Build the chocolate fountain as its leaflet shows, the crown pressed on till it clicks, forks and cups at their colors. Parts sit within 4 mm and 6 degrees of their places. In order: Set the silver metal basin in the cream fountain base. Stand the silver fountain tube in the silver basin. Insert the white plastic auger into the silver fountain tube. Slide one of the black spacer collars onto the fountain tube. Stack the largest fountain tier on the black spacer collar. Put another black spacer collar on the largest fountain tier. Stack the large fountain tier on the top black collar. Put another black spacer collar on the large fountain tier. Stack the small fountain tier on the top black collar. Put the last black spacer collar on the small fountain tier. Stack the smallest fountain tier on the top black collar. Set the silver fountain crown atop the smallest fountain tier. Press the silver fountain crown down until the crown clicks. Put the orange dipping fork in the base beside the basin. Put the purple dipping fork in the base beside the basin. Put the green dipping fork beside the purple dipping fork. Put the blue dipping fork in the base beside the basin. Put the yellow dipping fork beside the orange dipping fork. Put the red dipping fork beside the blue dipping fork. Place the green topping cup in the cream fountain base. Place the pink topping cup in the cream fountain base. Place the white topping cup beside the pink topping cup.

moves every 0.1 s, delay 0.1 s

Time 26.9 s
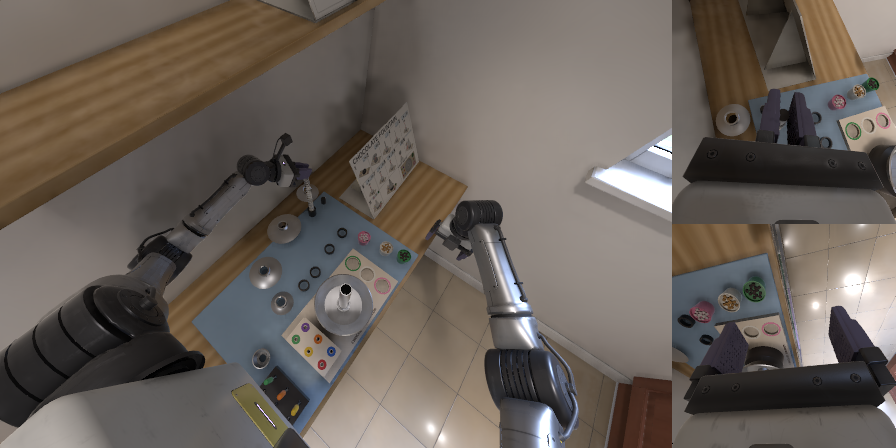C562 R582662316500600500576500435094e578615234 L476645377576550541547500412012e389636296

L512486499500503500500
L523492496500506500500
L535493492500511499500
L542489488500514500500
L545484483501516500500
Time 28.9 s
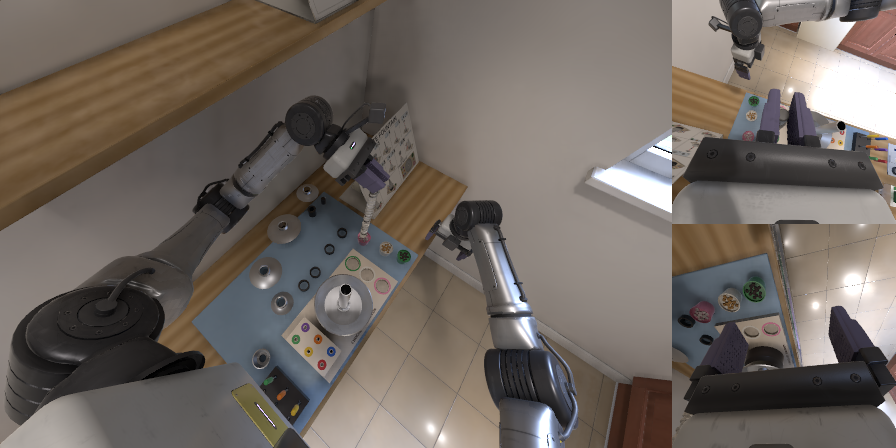C562 R582662316500600500576500435094e578615234 L522591318574550456449500414012e427622326

L492472454500517500500
L489473454500517500500
L485475453499517500500e522492504
L480479454499517500500e520495502
L477482456500516500500e517495502
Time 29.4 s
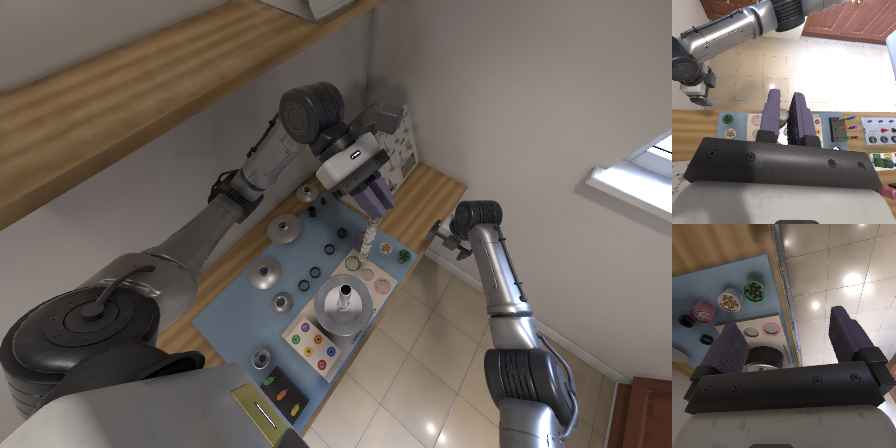C562 R582662316500600500576500435094e578615234 L517577293558550436426500433012e439616330

L477486462500514500500
L480490471499512500500
L486495482499508500500
L494498492
hold
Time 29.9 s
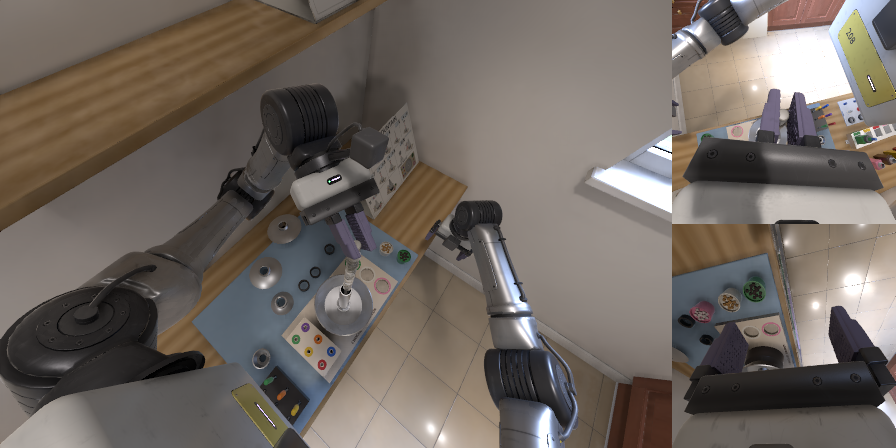C562 R582662316500600500576500435094e578615234 L506570275541550424412500452012e445614331

hold
L501508500
L501517499
L501524499e490520490
L501528500
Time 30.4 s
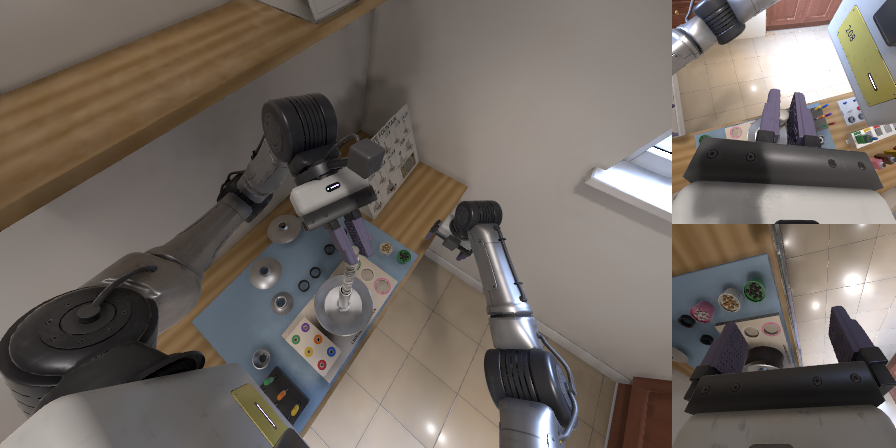C562 R582662316500600500576500435094e578615234 L506574275541550424412500453012e443616329

L500535500
L500541500
L500544500500500500500e475528478
L500545500e476526477
L500545500e475523477
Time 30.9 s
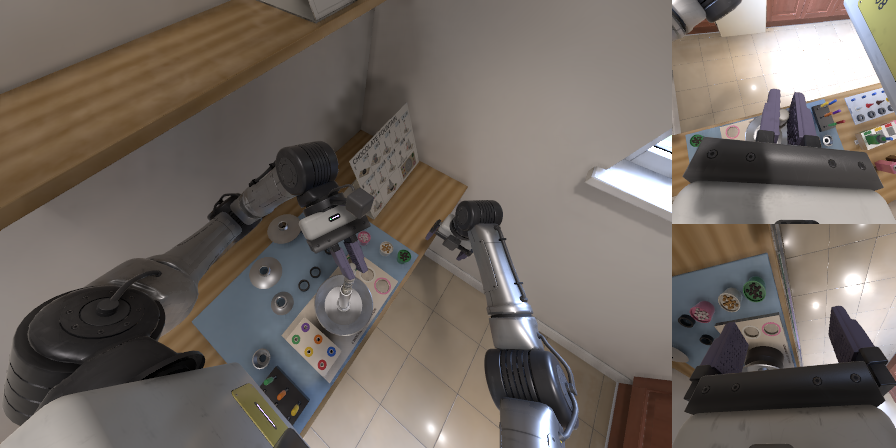C562 R582662316500600500576500435094e578615234 L506593275541550424412500453012e432629321

L500545500e476520478
L500545500e477517478
L500545500e478515479
L499542500e480512481
L500539500e483510483
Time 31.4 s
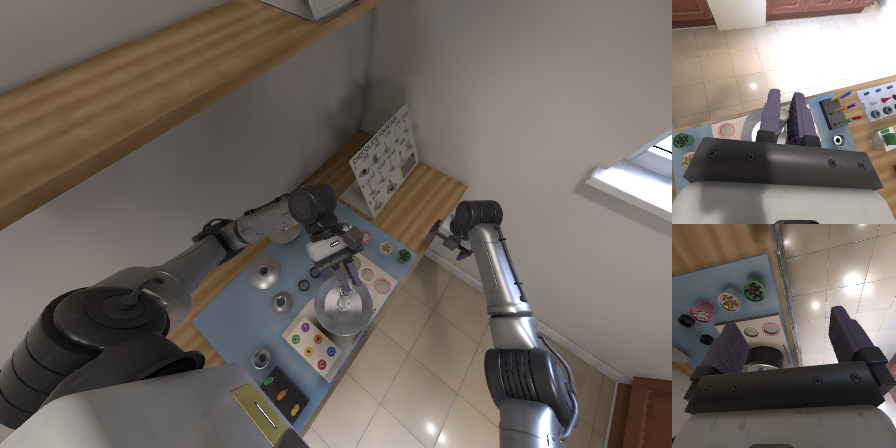C562 R582662316500600500576500435094e578615234 L506618274541550424412500453012e420640308

L500531501e488507486
L500521501
L500511500
hold
hold
